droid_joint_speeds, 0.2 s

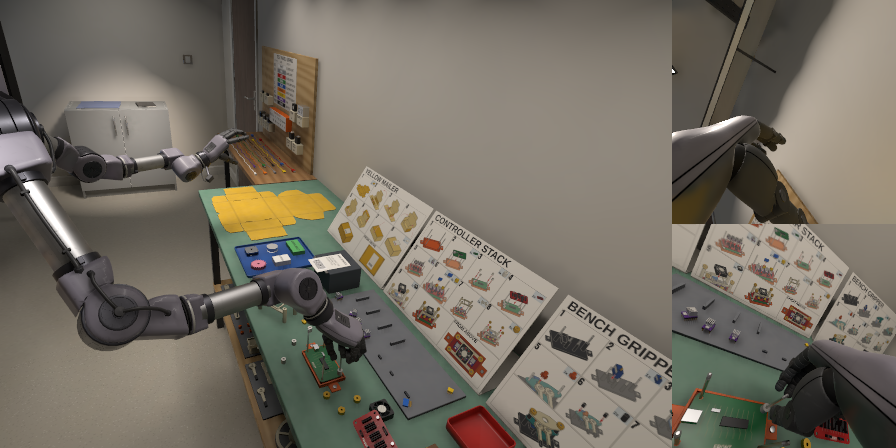R joints 2 43 79 18 -56 45, 461 -635 72, -1 0 -100, 73 -69 -1, 18, tips 15 30 124, 22 63 126, 5 63 125, -11 40 66, -27 38 59. L joints 43 8 44 159 -29 -167, 817 217 288, 97 4 -23, -23 26 -94, 96, tips 15 12 123, 26 -105 124, 5 -106 125, -16 -106 122, -40 -102 103. Torso joints 538. Base. Camera -76 -1029 727, 69 57 -44, 66 -75 7

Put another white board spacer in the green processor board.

[-0.11, 0.25, 0.36, 0.17, -0.25, 0.16, 0.80, 0.000, 0.000, 0.000, 0.000, 0.000, 0.000, 0.000, 0.000, 0.000, 0.000, 0.000, 0.000, 0.000, 0.000, 0.000, -0.01, 0.00, 0.02, -0.01, 0.01, 0.01, 0.00, 0.000, 0.000, 0.000, 0.000, 0.000, 0.000, 0.000, 0.000, 0.000, 0.000, 0.000, 0.000, 0.000, 0.000, 0.000, 0.000, 0.000, 0.000, 0.00]
